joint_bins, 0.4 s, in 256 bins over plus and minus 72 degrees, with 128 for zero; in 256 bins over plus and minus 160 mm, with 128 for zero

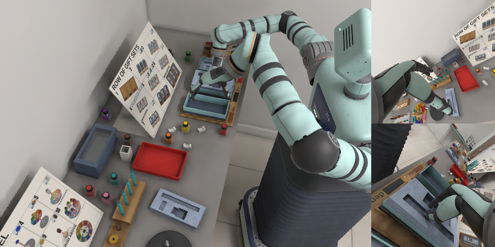R joints 5 78 -3 102 128 -83 -38, 385 -415 72, -3 -9 -100, 34 94 -10, 1, tips 13 28 104, 13 47 106, 5 38 53. L joints 135 47 -82 95 127 -104 110, 471 6 434, 0 0 -100, -100 0 0, 81, tips 13 10 103, 18 -89 104, 3 -90 105. Torso joints 236. Base. Camera 566 646 1142, -2 -61 -79, -100 4 0

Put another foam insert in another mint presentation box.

124 124 132 123 134 128 120 0 128 128 128 128 128 128 128 128 128 128 128 128 128 128 128 128 255 128 128 128 128 128 128 128 128 128 128 128 128 128
